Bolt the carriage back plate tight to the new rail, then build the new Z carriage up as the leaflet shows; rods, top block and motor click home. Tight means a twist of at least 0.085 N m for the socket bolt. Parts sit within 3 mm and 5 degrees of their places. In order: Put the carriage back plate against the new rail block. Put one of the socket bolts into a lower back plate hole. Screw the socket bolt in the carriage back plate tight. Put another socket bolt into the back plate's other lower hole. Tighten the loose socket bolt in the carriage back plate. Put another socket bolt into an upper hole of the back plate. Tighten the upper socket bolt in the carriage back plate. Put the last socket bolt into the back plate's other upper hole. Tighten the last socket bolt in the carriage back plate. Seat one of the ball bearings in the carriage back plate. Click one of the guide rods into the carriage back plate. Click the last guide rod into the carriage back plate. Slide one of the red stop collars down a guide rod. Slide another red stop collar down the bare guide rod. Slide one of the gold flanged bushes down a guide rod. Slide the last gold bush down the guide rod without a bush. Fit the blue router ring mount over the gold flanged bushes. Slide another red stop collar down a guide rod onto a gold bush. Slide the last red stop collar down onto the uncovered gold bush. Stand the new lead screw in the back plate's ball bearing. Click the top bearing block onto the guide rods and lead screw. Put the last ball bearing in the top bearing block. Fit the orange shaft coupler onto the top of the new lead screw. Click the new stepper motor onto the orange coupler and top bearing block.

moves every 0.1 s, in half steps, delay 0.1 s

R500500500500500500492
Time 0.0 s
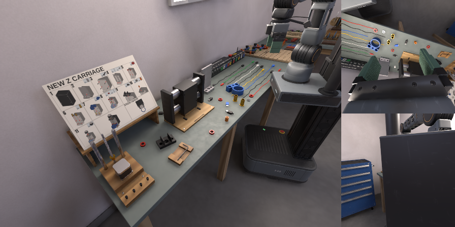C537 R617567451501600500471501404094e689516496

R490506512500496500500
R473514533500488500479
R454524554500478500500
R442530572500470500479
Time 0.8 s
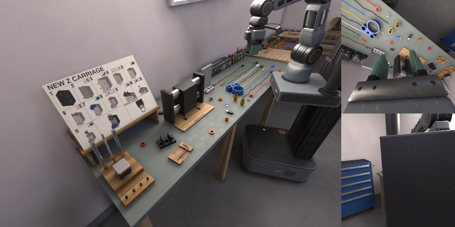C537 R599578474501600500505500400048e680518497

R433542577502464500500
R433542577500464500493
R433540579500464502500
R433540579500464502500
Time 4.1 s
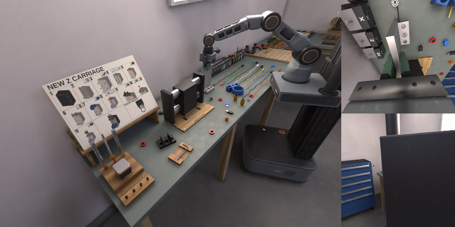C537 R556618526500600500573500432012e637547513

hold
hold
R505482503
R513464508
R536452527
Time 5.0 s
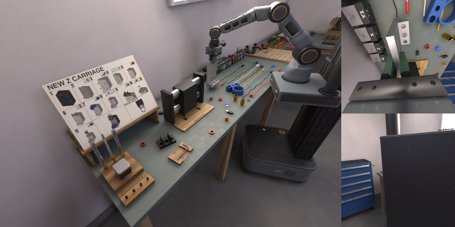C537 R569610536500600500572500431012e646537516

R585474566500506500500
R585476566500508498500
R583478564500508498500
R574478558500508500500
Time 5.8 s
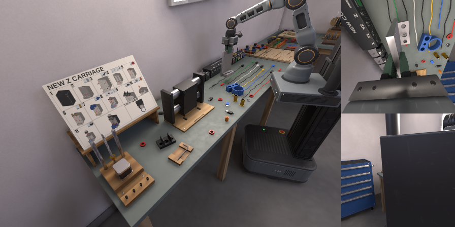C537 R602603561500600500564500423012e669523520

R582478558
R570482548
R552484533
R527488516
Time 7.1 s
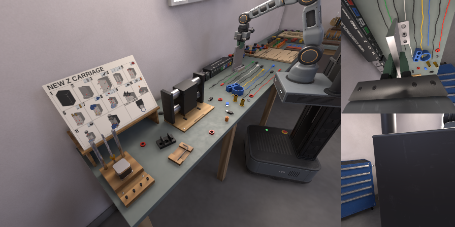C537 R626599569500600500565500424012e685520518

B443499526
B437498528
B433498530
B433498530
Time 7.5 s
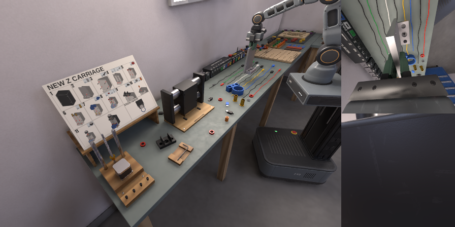C537 R647599553500600500572500431012e713520508

B434498528
B438498528
R500494498 B444499524
B452499520
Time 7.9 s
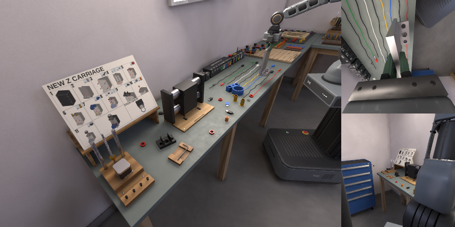C537 R666599542500600500577500436012e732520502

B461499517
R500494502 B472500513
B485500506
R498496502 B496500503
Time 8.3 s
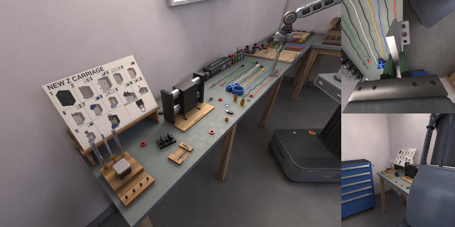C537 R679599536500600500580500439012e748520499

B505500507
B512500513
B519500522
R498494498 B526501529
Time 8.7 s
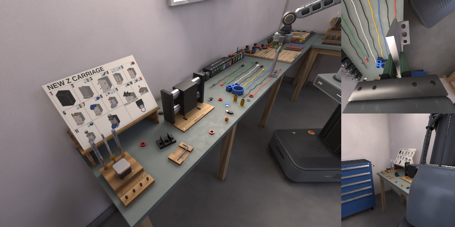C537 R674599533500600500582500442012e745520498

B532501536
B537501542
R500494498 B543502547
B548502554
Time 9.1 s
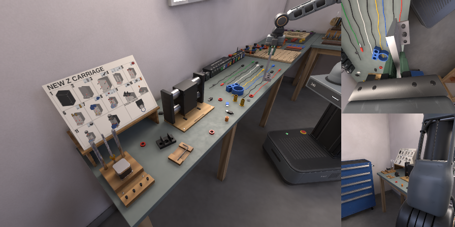C537 R656599521500600500587500451012e733520494

B553503559
B558503563
B562504568
B566504571
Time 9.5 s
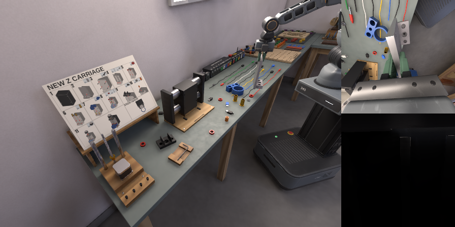C537 R625599493500600500595500469012e704520481

B568505575
R502494498 B571505577
B573506579
B574506580
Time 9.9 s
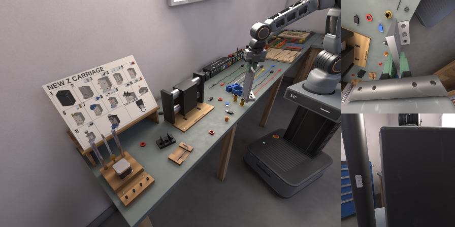C537 R598599454500600500600500492012e677520460

B575506581
B575506580
B574506579
B573506579
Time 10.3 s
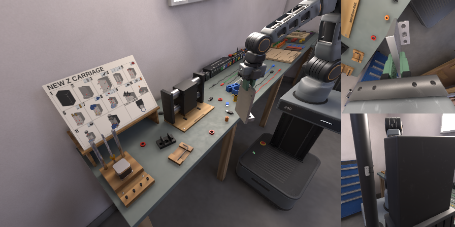C537 R579599406500600500599500516012e655520432

B571506576
B569505574
B566505570
B563505567
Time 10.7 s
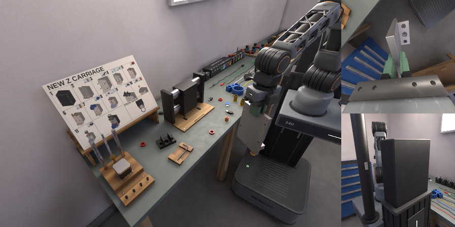C537 R573599360500600500593500538012e641520402

B559504563
B554504557
B549503552
B544503547
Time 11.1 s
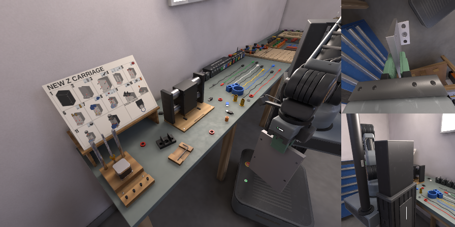C537 R575599326500600500585500552012e635520382

R500494502 B539502539
B533502533
B526502526
B520501519
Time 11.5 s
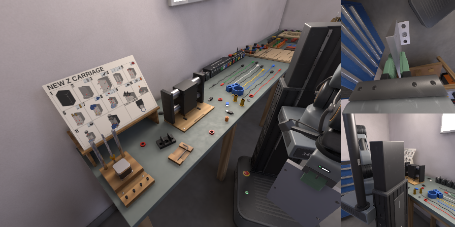C537 R580600302500600500578500562012e633520363

B513501511
R499492504 B507501505
R499492504 B503501500
B504501493
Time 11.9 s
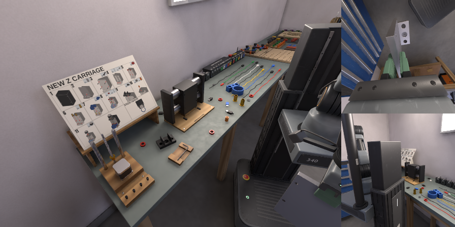C537 R581599295500600500576500564012e633520356

B508501485
B514501475
R500496500500502500500 B519500463
R498494500 B524500452
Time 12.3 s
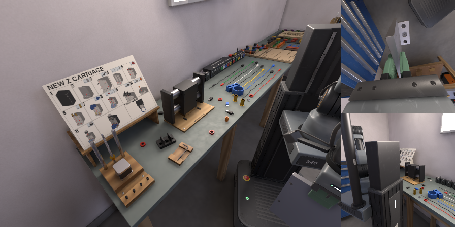C537 R574599294500600500580500560012e629520352

B528499442
R498494500 B532498434
B535498426
B538497422
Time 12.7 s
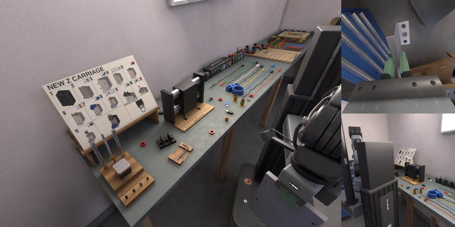C537 R558599295500600500587500548012e622520346

R500494502 B541496417
B544496413
B546495412
B547495411
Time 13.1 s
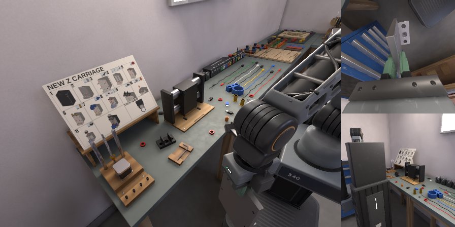C537 R533599303500600500596500528012e607520338

B548494410
B549494412
B549494413
B548494416
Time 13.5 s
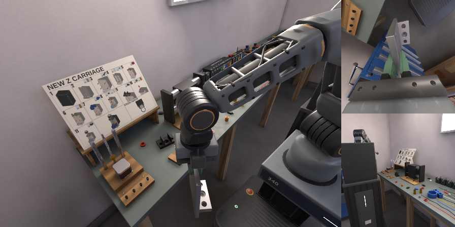C537 R504599320500600500600500499012e583520333

B547495419
B545495424
B543495428
B540496431
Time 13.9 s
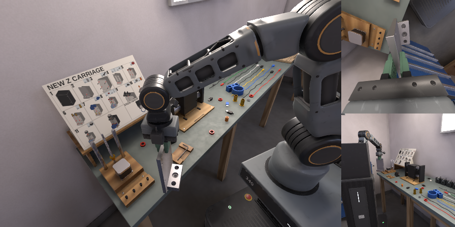C537 R486599338500600500597500478012e568520333

B537496438
R502494498 B534496444
B531497449
B526497458
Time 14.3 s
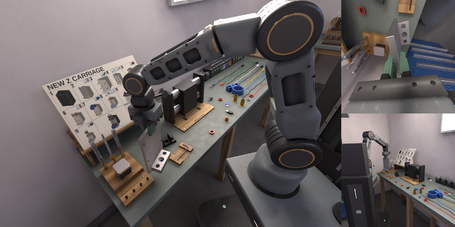C537 R473600359500600500591500457012e550520337

B522498466
B517498473
B513498481
R502492498 B508498488
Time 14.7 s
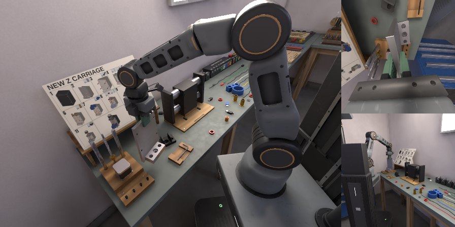C537 R468600368500600500587500450012e543520340

R502492498 B504498495
hold
hold
hold
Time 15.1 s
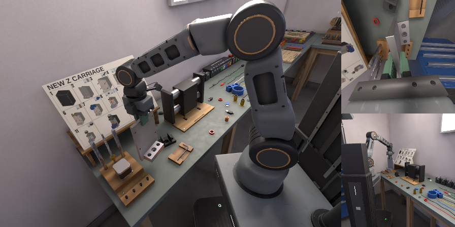C537 R467599369500600500586500449012e541520340

hold
R520494523 B500500500
R538494551
R558492574
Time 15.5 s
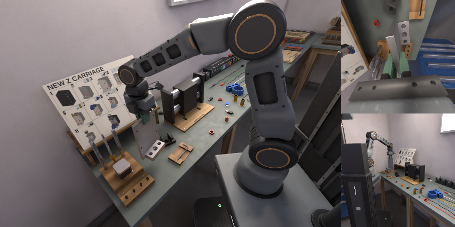C537 R471599374500600499586500449012e543519341

R566492585500502500500
R570496590500506500500
R571496592502508498500
R571498592502510498500
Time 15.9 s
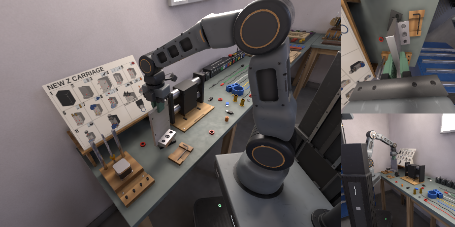C537 R485600392500600499584500446012e548518344

R570498590500510500500
R571498592500512500500
R571498592500512498500
R571500592502512498500
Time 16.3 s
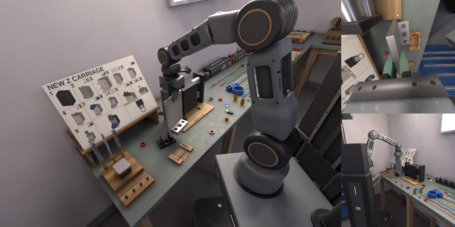C537 R498600409500600499580500440012e550519348

R570504590502512500500
R570506590500512500500
R568508591500512500500
R569512593500510500500
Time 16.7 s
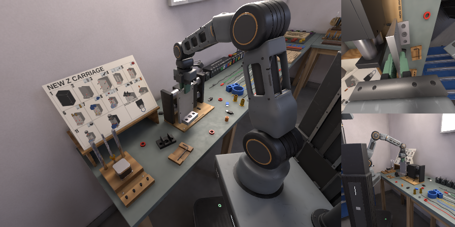C537 R513602428500600499575499434012e551521357

R568516587500508500500
R555520568
R538520549
R518510526
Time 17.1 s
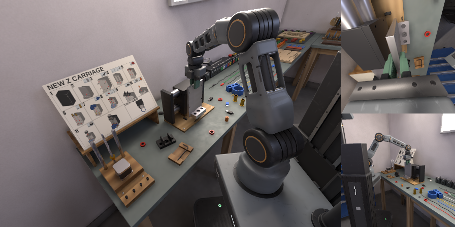C537 R526607444500600499572500430012e552526368

hold
hold
R500494498
R498496500
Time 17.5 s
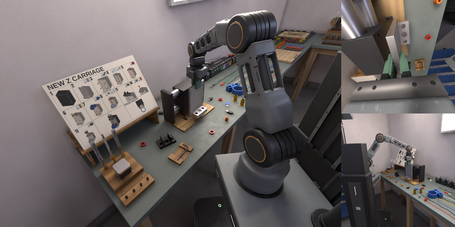C537 R527609446500600499572500430012e553528371

R489504506500502500500
R479512511
R481518511
R489518506
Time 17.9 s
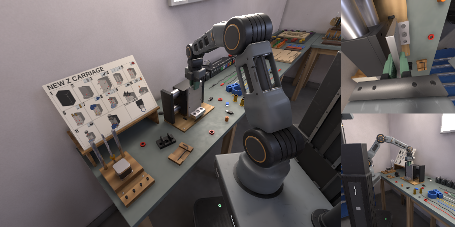C537 R524611448500600499571500430012e551529373

R496514501
R500512500
R502506500
hold
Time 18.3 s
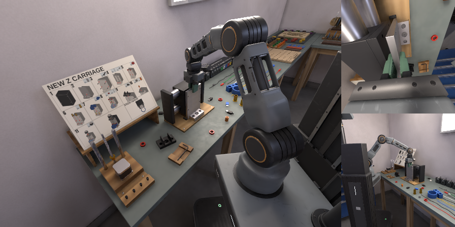C537 R524615449500600499571500430012e550531376

hold
R500502498500500500510
R500496498500500500505
R500476498
R503454495
R521456479500500500496
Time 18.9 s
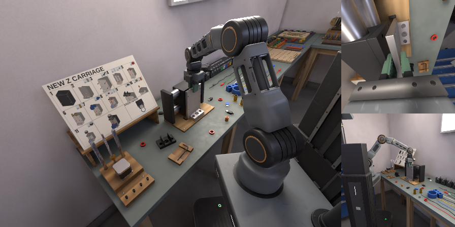C537 R524612448500600499571500430017e551530374

R540474459500500500491
R556504445504500501500
R558534445507500505500
R541568461512500512500
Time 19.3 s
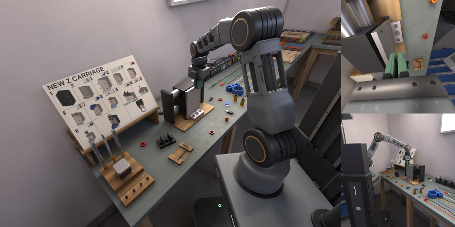C537 R531608441499600501571501430006e555525366

R521590481517500518494
R507602493517500516500
R502606500512500512500
R499606504507500507500
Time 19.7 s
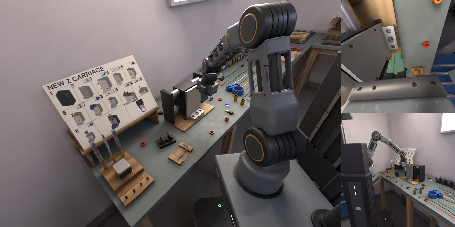C537 R537628435488598512570517431000e557525368

R497604505
R495594505
R493580505
R491550509
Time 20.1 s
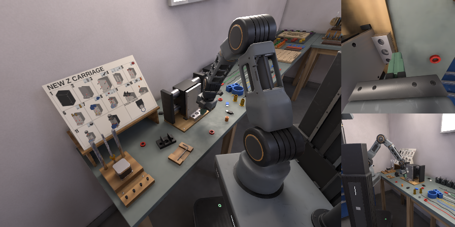C537 R536650436486598514570520431000e554534380

R488524512
R486506514
R484502515
R484498515
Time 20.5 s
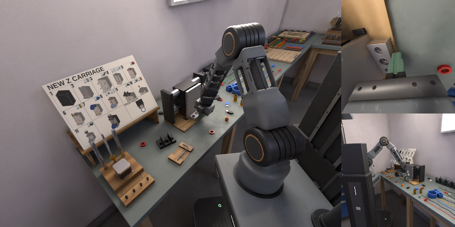C537 R534655439486598514570520431000e553537383

R482500517
R488500512
hold
hold
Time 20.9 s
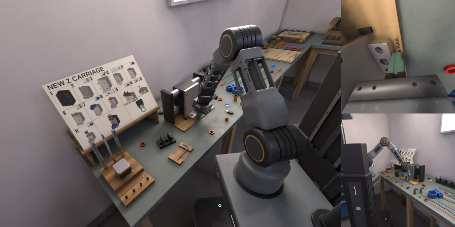C537 R531655441486598514570520431000e552538384

R502494486
R503488467502500502510
R485486442500500500507
R460486425500500500508
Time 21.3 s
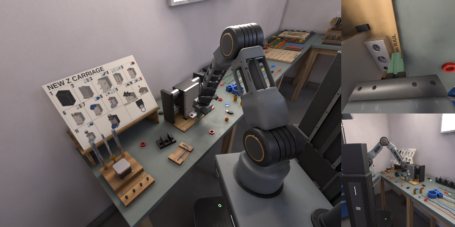C537 R531653436486598515570521431000e552534380

R445486415498498498500
R444486411498496498510
R444488411495494497500
R442490410495494495503
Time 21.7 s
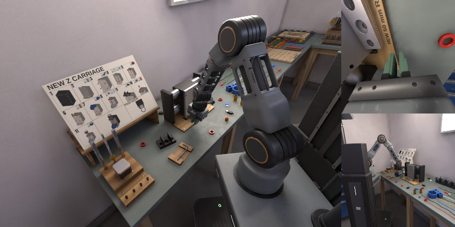C537 R522650421487598514571519432010e547530372

R442490410495492495500
R442490410493492495504
R440490412493492493500
R440490410493490493503
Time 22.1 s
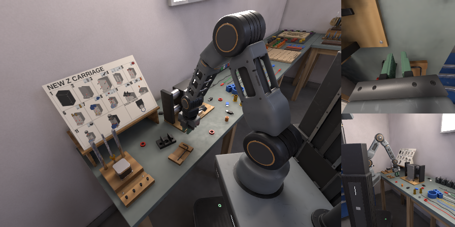C537 R508648400490599509575513436017e540526360

R440494410493490493500
R440496410493490493500
R438498410493492493500
R440498410493492495500
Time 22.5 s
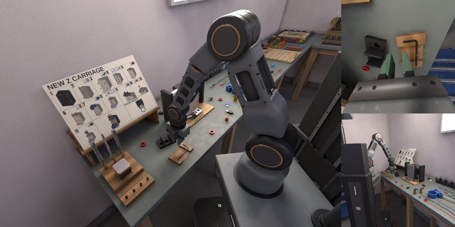C537 R495647381496600505580506441020e534525352

R440498410495492495500
R438498412495494495500
R436500415495494497500
R434502415496496499500
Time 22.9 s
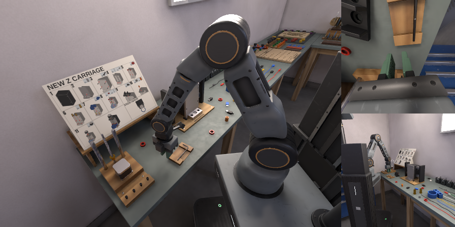C537 R484646365499600502583502444020e529526346

R433502417
R433506421
R446512437498500500500
R461516455
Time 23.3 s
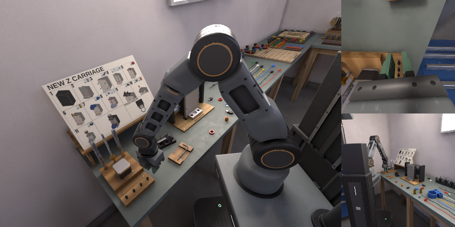C537 R471647347500600501584500446020e521530338

R478512477
hold
hold
hold
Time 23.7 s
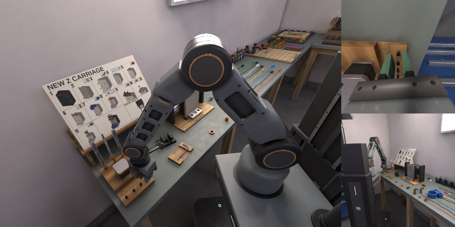C537 R465649341500600501584500446020e517532336

hold
R503516504500500500497
R505530505
R505526503
